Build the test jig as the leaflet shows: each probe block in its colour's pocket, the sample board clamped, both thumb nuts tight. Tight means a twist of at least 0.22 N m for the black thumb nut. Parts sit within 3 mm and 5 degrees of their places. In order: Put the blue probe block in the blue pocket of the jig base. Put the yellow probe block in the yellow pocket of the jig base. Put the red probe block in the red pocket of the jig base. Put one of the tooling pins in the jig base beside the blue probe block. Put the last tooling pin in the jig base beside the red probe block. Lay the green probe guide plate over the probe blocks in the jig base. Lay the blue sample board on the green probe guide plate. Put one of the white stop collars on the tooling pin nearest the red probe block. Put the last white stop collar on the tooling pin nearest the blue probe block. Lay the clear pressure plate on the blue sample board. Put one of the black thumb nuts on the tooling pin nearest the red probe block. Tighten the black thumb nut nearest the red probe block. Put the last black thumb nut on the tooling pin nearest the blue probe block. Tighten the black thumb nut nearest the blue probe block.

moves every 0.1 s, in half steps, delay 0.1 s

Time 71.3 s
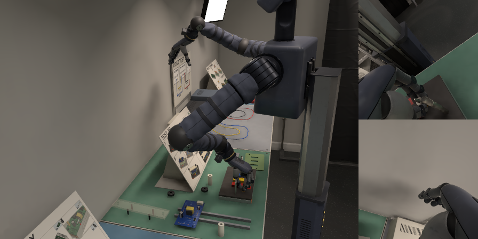C521 R497577655500600500415500553096t515488623i521606624m504606625r487607622l472604602e584564673 L561693539502600496405503531005t515463624i524444626m506443625r490457556l478458551e497611495

L500498500500516500500
L500496500500522500500
L500492500500526500500
L502492500500526500500
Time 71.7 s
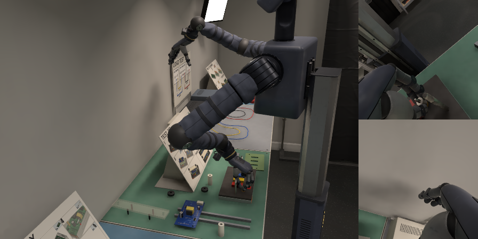C521 R497577655500600500415500553096t515488623i521606624m504606625r487607622l472604602e584564673 L560692539502600495410504543005t515463624i524444626m506443625r490457556l478458551e496612499

L502494500500520500500
L500494500500514500500
L500496500500508500500
hold
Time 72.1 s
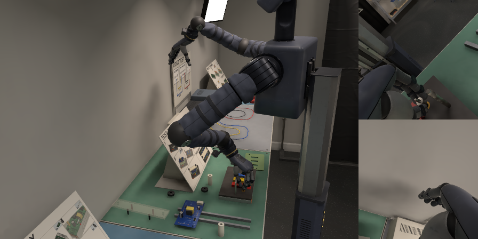C521 R497577655500600500415500553096t515488623i521606624m504606625r487607622l472604602e584564673 L561691539501600495417503555005t515463624i524444626m506443625r490457556l478458551e496611504

hold
hold
L502504502500500502500t501489496m500504498
L502506502501500504500
L502508500501500504500
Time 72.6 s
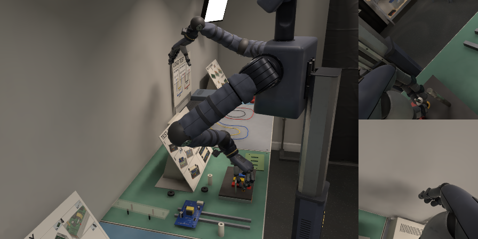C521 R497577655500600500415500553096t515488623i521606624m504606625r487607622l472604602e584564673 L561692540500600495417503556005t514463624i524444626m506443625r490457556l478458551e496612505

L500508500
L500508500
L500508500
hold
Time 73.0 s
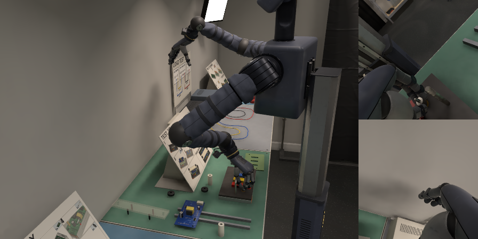C521 R497577655500600500415500553096t515488623i521606624m504606625r487607622l472604602e584564673 L561693540499600496417501555005t514463624i524444626m506442625r490457556l478458551e497612505

hold
hold
L500504500
L500506500
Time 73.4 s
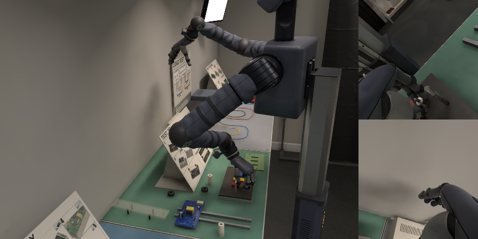C521 R497577655500600500415500553096t515488623i521606624m504606625r487607622l472604602e584564673 L561694540499600496417501555005t514463624i524444626m506442625r490457556l478458551e497613505

L500504500
hold
hold
Lt501495498i499504498m500502499
Lt500501500i500501500m500501500
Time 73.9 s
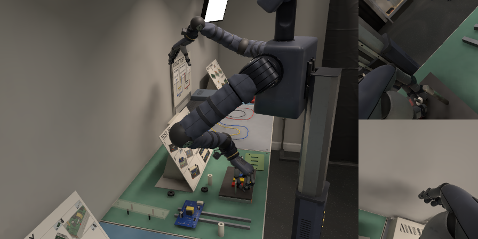C521 R497577655500600500415500553096t515488623i521606624m504606625r487607622l472604602e584564673 L561695540499600496417501555005t514463624i524444626m506442625r490457556l478458551e497613505

Lt500501500i500498500m500498500
Lt500502500i500497500m500497500
Lt500503500i500496500m500496500
Lt500507500i500490500m500492500r500501502l500501501
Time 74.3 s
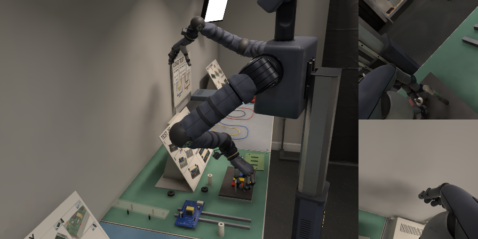C521 R497577655500600500415500553096t515488623i521606624m504606625r487607622l472604602e584564673 L561695540499600496417501555009t514465624i524442626m506440625r490457556l478458551e497613505

Lt501507500r500500504l501502505
Lr500501505l500501504
Lt501503500r500503505l501502504
Li499500499r500503504l500501504
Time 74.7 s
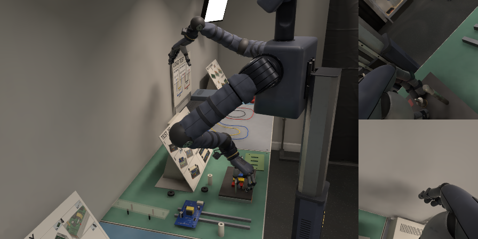C521 R497577655500600500415500553096t515488623i521606624m504606625r487607622l472604602e584564673 L561695540499600496417501555025t515472624i524432626m506433625r490458560l478460554e497613505

Lr500502503l501501504
Lr500500502
Lr500500502
Ll500500501
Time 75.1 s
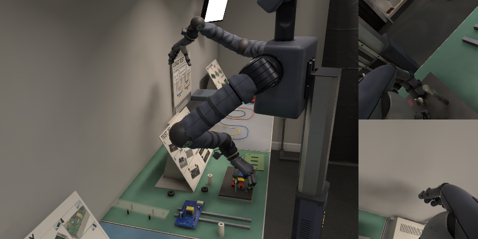C521 R497577655500600500415500553096t515488623i521606624m504606625r487607622l472604602e584564673 L561695540499600496417501555026t515474624i523433625m506432625r490460565l479461559e497613505

Lr500499501
hold
R499502496498500502500
R496502491493502505500
R494504487486502508500
R492506480482502509500e507508503
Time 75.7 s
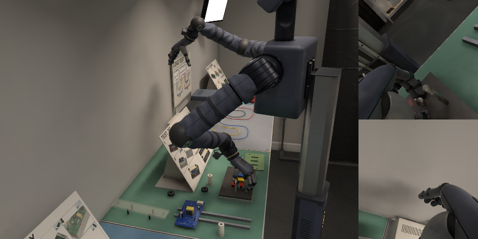C521 R497578654498600498415500553096t515488623i521606624m504606625r487607622l472604602e584565673 L561695540499600496417501555026t515474624i523433625m506432625r490460566l479461560e497613505

R491506474477504512500e507508503
R490506468471506513500e509512504
R487504461462508515500e515514507
R486500457456510516500e517516507
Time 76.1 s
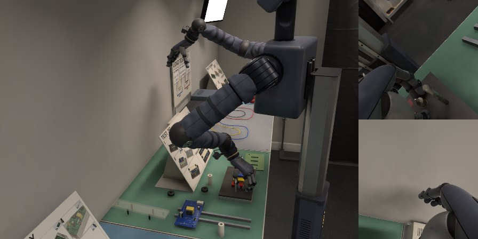C521 R494579648490598481417502556096t515488623i521606624m504606625r487607622l472604602e586567674 L561695540499600496417501555026t515474624i523433625m506432625r490460566l479461560e497613505

R489498451450510517500e515524505
R490492447444512518500e517524505
R494486446438514517500e521526506
R496476446430516513500e523526506
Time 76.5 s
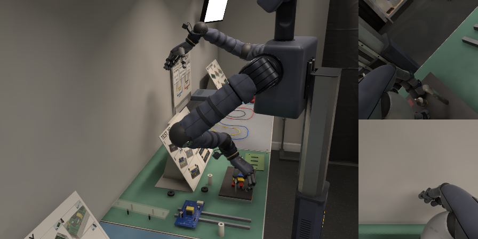C521 R491578636475583449421513559096t515488623i521606624m504606625r487607622l472604602e589571675 L561695540499600496417501555026t515474624i523433625m506432625r490460566l479461560e497613505

R500468447423516510500e525524507
R503460452417516507500e529524508
R508450459409518505500e531528506
R512442470402518500500e532532504
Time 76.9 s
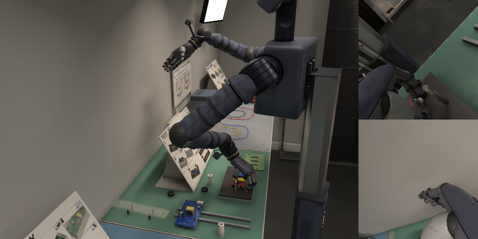C521 R490568623460535415426543552096t515488623i521606624m504606625r487607622l472604602e596578677 L561695540499600496417501555026t515474624i523433625m506432625r490460566l479461560e497613505

R516436481397516497500e536530505
R519432496392514491500e538526505
R522428510384510488500e538526503
R525426527379508485500e538526501
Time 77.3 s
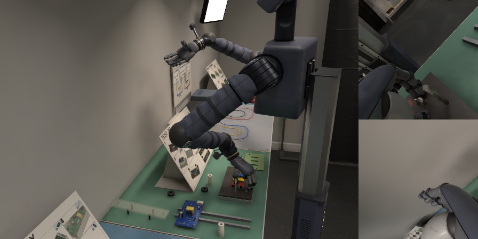C521 R493554619451476416432570520096t515488623i521606624m504606625r487607622l472604602e602583678 L561695540499600496417501555026t515474624i523433625m506432625r490460566l479461560e497613505

R528430546373506482500e542524502
R530434565369502483500e543524500
R531444581365498484500e545520500 L500500500
R533456596363494484500
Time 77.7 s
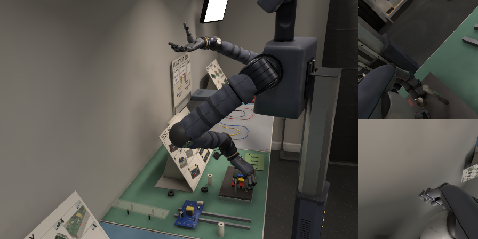C521 R498536631441425469440566454096t515488623i521606624m504606625r487607622l472604602e611587678 L561695540499600496417501555026t515474624i523433625m506432625r490460566l479461560e497613505

R533470606362494486500
R534486610367496491500
R532502608375500492500
R530518599385502492500
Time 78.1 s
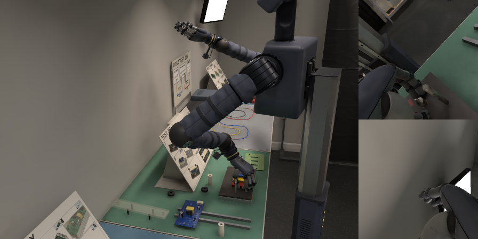C521 R505530656434438542447499415096t515488623i521606624m504606625r487607622l472604602e620589678 L561695540499600496417501555026t515474624i523433625m506432625r490460566l479461560e497613505

R528530587394504492500
R528542577402508491500
R531552563410510489500
R531560549417510486500
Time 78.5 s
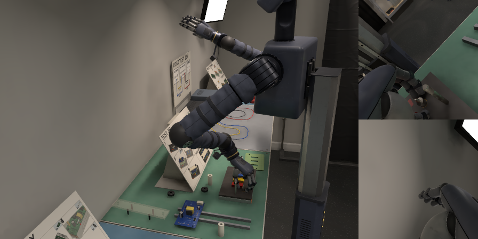C521 R512538676433492574443441442096t515488623i521606624m504606625r487607622l472604602e627588678 L561695540499600496417501555026t515474624i523433625m506432625r490460566l479461560e497613505

R532564533422512483500
R535568519426512480500
R540570506431512479500
R542572496437512478500
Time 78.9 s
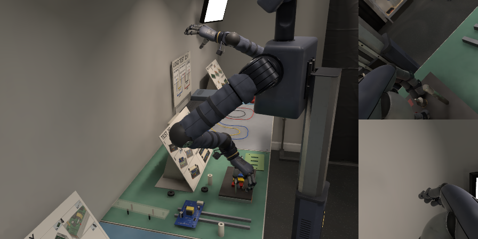C521 R519554684441543569432427488096t515488623i521606624m504606625r487607622l472604602e632586679 L561695540499600496417501555026t515474624i523433625m506432625r490460566l479461560e497613505

R545568488442512475500
R547564480446512473500
R550558475452512473500
R550554471456510473500e511496498
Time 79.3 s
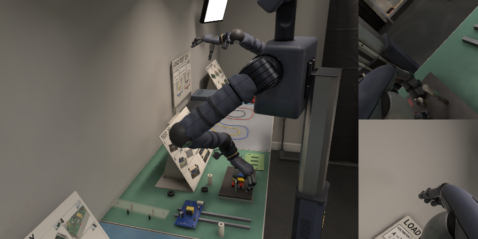C521 R531572680460581543421446527096t515488623i521606624m504606625r487607622l472604602e638582679 L561695540499600496417501555026t515474624i523433625m506432625r490460566l479461560e497613505

R551548469460510474500
R549542467466508473500
R549534469470508474500
R546528472474506477500
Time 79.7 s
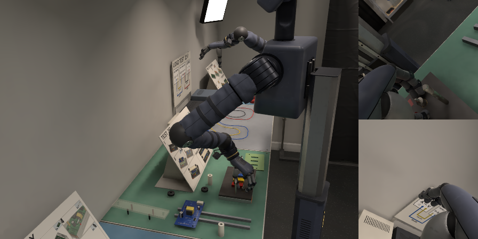C521 R541582673476595522416469543096t515488623i521606624m504606625r487607622l472604602e640581679 L561695540499600496417501555026t515474624i523433625m506432625r490460566l479461560e497613505

R542524473479506480500
R537520477483506482500e502502500
R532514480485504483500e500502502
R526512483489502486500e500498500
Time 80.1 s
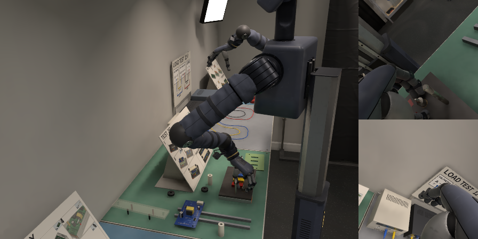C521 R551588667491599507415489551096t515488623i521606624m504606625r487607622l472604602e642580679 L561695540499600496417501555026t515474624i523433625m506432625r490460566l479461560e497613505

R519508487492502490500e502496498
R514506492495502493500
hold
R502500498
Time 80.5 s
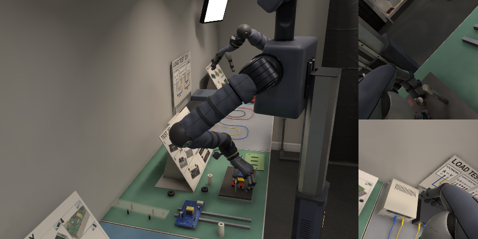C521 R555590664500600501415499553096t515488623i521606624m504606625r487607622l472604602e642579678 L561695540499600496417501555026t515474624i523433625m506432625r490460566l479461560e497613505

hold
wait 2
Ri499500500m500496500
Ri498500500m500476497r500484501l500495503
Ri496500500m501450480r500456492l502471507
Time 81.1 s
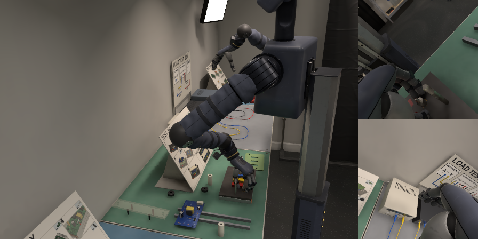C521 R556590664500600501415500553096t515488623i521606624m504605625r487607622l472604602e642579678 L561695540499600496417501555026t515474624i523433625m506432625r490460566l479461560e497613505

Ri495500500m502446456r502438465l507442492
Rm502467457r503454448l507442462
Rm501489475r502480457l503468453
Rm500498493l500495469
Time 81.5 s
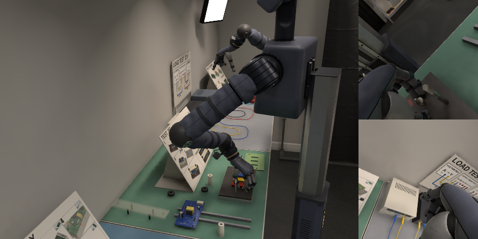C521 R556590664500600501415500553072t515488623i516605624m506546585r489542588l478545593e642579678 L561695540499600496417501555026t515474624i523433625m506432625r490460566l479461560e497613505

Rm500499495r500500494l500502488
Rt500502501i500498501r500501497 L500498500
R503516496498498500500t500510501i500489501l501500498 L500482500
R505538493t500512501i500488501 L500460500500498500500
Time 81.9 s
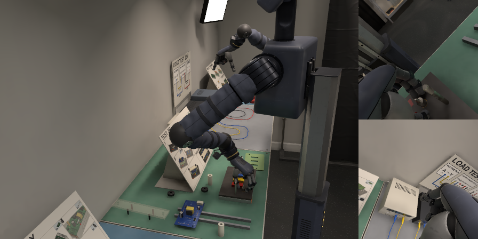C521 R556590664500600501415500553070t515488623i515603625m506544575r490540567l478539561e642579678 L561695540499600496417501555026t515474624i523433625m506432625r490460566l479461560e497613505

R498558500500496500500t500513501i500488496 L500438500500484500500
R488570510i500490489 L500424498500466500500e476464455
R485586513500496500500i501488483 L496414497500450500500e476456434
R486598511500494500500t500501497i501490487 L493412497500438500500
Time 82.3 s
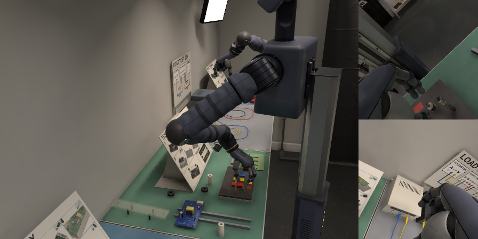C521 R555601664500600500414500551046t515504626i515585621m506544574r490541566l479539560e648580677 L561682540499600496411501545026t515474624i523432625m506432625r490460566l479461560e494608500

R493604503500492500500t500505493i501492493 L479420492500434500500
R503606496502492502500t500510485i500497498 L466432485502432500500
R512604488502494502500t500510484i500498500 L453446481502432500500
R518602479500494500500t501509488i500499500 L443458477500432500500
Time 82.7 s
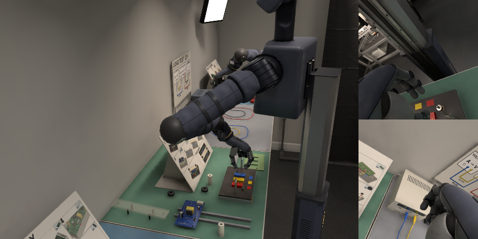C521 R553623665500600500411500546033t516510618i517574608m506544574r490541566l479539560e653583674 L556665538501600497400501499027t515474624i523432625m506432625r490460566l479461560e492597479

R524598472500494500500t499499502i500497499 L435470475500432500500
R529596467500494500500t500505502i501492497m500500498r500500498l500500498 L431480477502434500500
R536592460500494500500t500502498i500499500m500499500r500499500l500500499 L429486476502434500500
R541586455500494502500t501507496i501495499m500500499r500500499l500500499 L430488474500434500500
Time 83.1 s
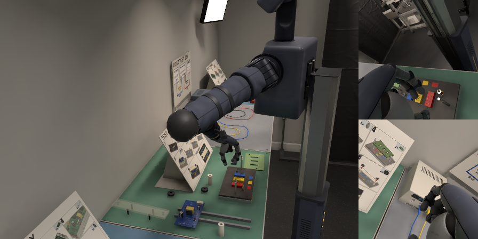C521 R558645660501600500409501542026t515516611i517570607m506544574r490540566l479539559e658585671 L543658534502600498413501451027t515474624i523432625m506432625r490460566l479461560e500583454

R547580448500494502500t501513494i501490496m500500497r500500497l500500498 L432490473500434500500
R552574443500494500500t500501499i499504501m500500501r500500501l500500501 L432490471500434502500
R554566439502494500500t500497500m500500502 L432490471500432502500
R556560433500494500500r500500502 L432490471500432502500
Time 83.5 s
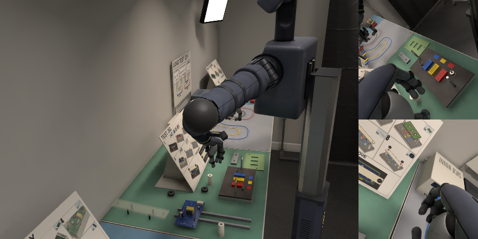C521 R569664647500600500407500538015t516525606i517567606m506543573r490540565l478539559e664590666 L526655527502600499452500412027t515474624i523432625m506432625r490460566l479461560e515568438

R558552430500494500500 L432490473500434502500
R563544427500492500500e530512473 L432488475500434502500
R563538425500492500500e528512473 L432486475500434502500
R564534423500492500500 L431486477500434502500
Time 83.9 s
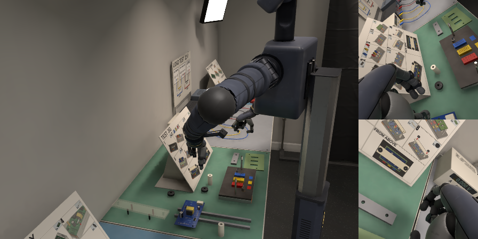C521 R581674634500600500406500533022t516521607i516573608m506544574r490540566l478539560e669593661 L513653522502600500495500400027t515474624i523432625m506432625r490460566l479461560e521562433

R561542426500494498500 L428484480500434500500
R556552431500494498500 L428482484500432500500e518506489
R543560445500494500500 L425478490500432502500
R534562460 L423474496500432502500
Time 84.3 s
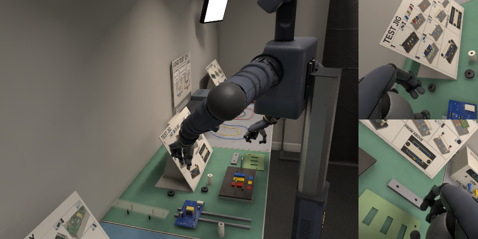C521 R595685616500600500404500528022t516521607i516573608m506544574r490540566l478539560e677600650 L496649518501600501548500412027t515474624i523432625m506432625r490460566l479461560e527560430

R521556476500498500500 L426470502500432502500
R510546488500498500500 L427464508498432502500
R505528497 L428458515498434500500
L432456517498436500500
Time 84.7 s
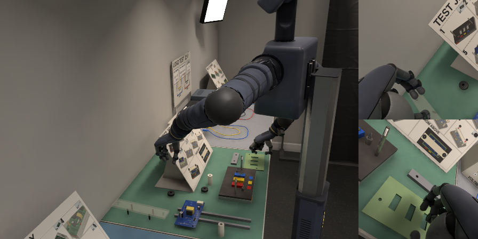C521 R598695611500600500404500526022t516521607i516573608m506544574r490540566l478539560e679604644 L482643518500600501581500441027t515474624i523432625m506432625r490460566l479461560e523563432

L459450514498442502500
R500500500 L492444509498450500500
L507450505498460500500
L504460503498470500500
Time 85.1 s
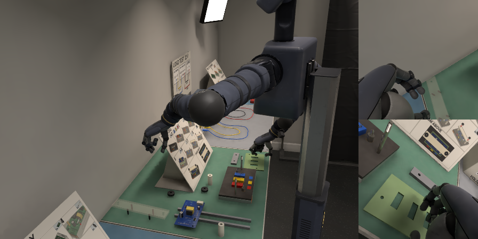C521 R598696611500600500404500526022t516521607i516573608m506544574r490540566l478539560e679605643 L473633521500600501598500480027t515474624i523432625m506432625r490460566l479461560e514565438

L500476502498484500500
hold
hold
hold
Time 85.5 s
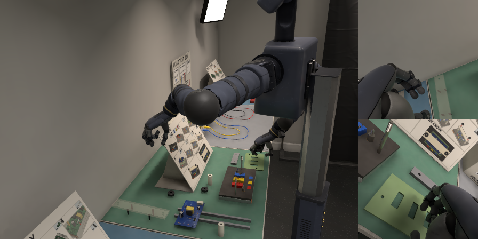C521 R599696611500600500404500526022t516521607i516573608m506544574r490540566l478539560e679605643 L473627521500600500600500494027t515474624i523432625m506432625r490460566l479461560e511565440

R500516500 L502500498500500500500
R502532500
R500540500
R500540502
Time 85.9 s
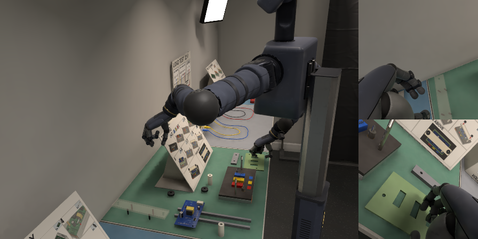C521 R599700611500600500403500526022t516521607i516573608m506544574r490540566l478539560e679607642 L473627521500600500600500494027t515474624i523432625m506432625r490460566l479461560e511565440

R500534500
R500524500
R500512500
hold
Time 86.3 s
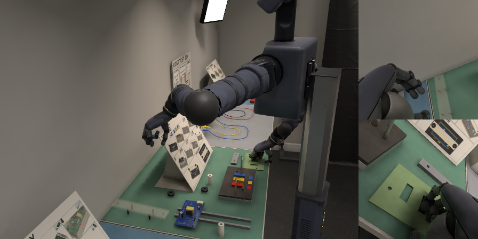C521 R598706611500600500404499526022t516521606i517573607m506544574r490540566l478539560e678610638 L473627521500600500600500494027t515474624i523432625m506432625r490460566l479461560e511565440

hold
hold
Rt501505500i500496501
L500500502
hold
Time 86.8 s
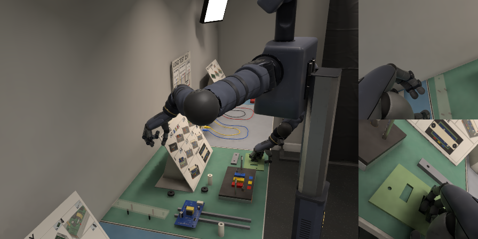C521 R598706611499600500404499526020t516522606i517572607m506544574r490540566l478539560e678610638 L473627521500600500600500494027t515474624i523432625m506432625r490460566l479461560e511565440

Rt500498501i500496501
Ri500496501
Ri500496501
Rt500499500i501495500
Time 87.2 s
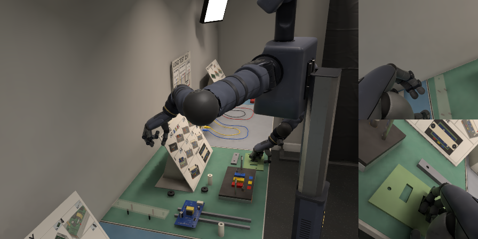C521 R598706612499600500404499526018t517523606i517569607m506544574r490540566l478539560e678610638 L473627521500600500600500494027t515474624i523432625m506432625r490460566l479461560e511565440

hold
Ri500496500
Rt500501500i500499500
Rt501508499i501493498m500500498r500501498l501500498
Rt501513497i502488495m500500497r500500497
Rt502514496i503486494m500500497r500500497l501500497
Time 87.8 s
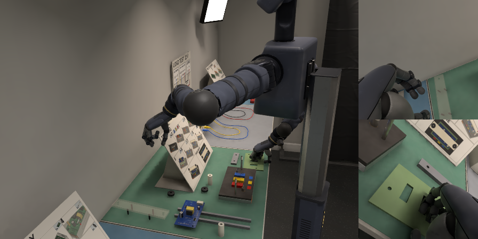C521 R598707611499600500404499526016t517524605i518566607m506544574r490540565l478539559e678611638 L473627521500600500600500494027t515474624i523432625m506432625r490460566l479461560e511565440

Rt502515495i503484493m500500497r500500497
Rm500500497r500500497l501500498
Rm500500497r500500497l501500498
hold
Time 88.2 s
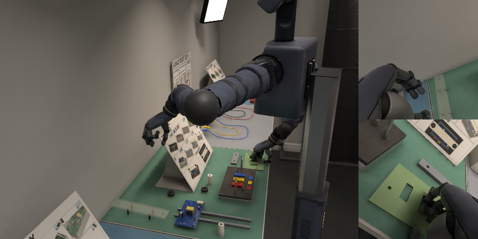C521 R598706611499600500404499526015t517525606i518567607m506544569r490540561l479539556e678610638 L473627521500600500600500494027t515474624i523432625m506432625r490460566l479461560e511565440

R502502498m500500497r500501497l500500498e495498507
R502490498e496492511
R502480500500496500500m500500497r500501498l500500498e501484516
R500472500500488500500
